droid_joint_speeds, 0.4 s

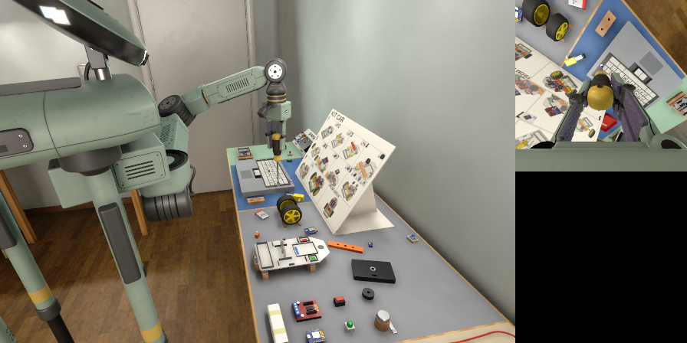R joints -73 109 67 102 65 107 126, 647 135 193, 0 0 -100, -30 95 0, 31. Torso joints 615. Base. Camera 125 -665 555, 43 79 -44, 86 -50 -5

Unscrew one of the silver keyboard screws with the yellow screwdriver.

[-0.06, 0.16, 0.15, 0.00, -0.11, -0.17, -1.25, 0.82, -0.001, 0.000, 0.000, 0.000]
